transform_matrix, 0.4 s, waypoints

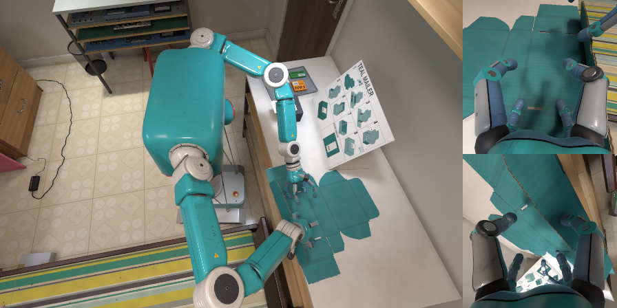R 437 -384 79, 50 21 -84, -38 93 1, 92, tips 0 -53 123, 49 0 123, 0 52 123, -52 0 123. L 452 -242 41, 30 -73 -61, -49 -67 56, 89, tips 0 53 123, 53 0 123, 0 -50 124, -50 0 123. Base. Camera 165 -542 1014, -1 46 -89, 100 0 -1
right matrix: -0.779 -0.379 0.499 0.437 -0.314 0.925 0.213 -0.384 -0.542 0.009 -0.840 0.079; gripper: 0.092; thumb: 0.000 -0.053 0.123; index: 0.049 0.000 0.123; middle: 0.000 0.052 0.123; ring: -0.052 0.000 0.123
left matrix: 0.816 -0.494 0.299 0.452 -0.136 -0.667 -0.732 -0.242 0.561 0.557 -0.612 0.041; gripper: 0.089; thumb: 0.000 0.053 0.123; index: 0.053 0.000 0.123; middle: 0.000 -0.050 0.124; ring: -0.050 0.000 0.123
base: 0.000 0.000 0.000

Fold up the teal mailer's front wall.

right matrix: -0.778 -0.377 0.503 0.426 -0.310 0.926 0.215 -0.390 -0.547 0.011 -0.837 0.096; gripper: 0.093; index: 0.044 0.000 0.124; middle: 0.000 0.053 0.123; ring: -0.053 0.000 0.123
left matrix: 0.822 -0.489 0.292 0.450 -0.135 -0.666 -0.734 -0.242 0.553 0.564 -0.613 0.031; gripper: 0.114; thumb: 0.000 0.053 0.124; index: 0.053 0.000 0.124; middle: 0.000 -0.075 0.119; ring: -0.081 0.000 0.116
base: -0.001 0.000 0.000
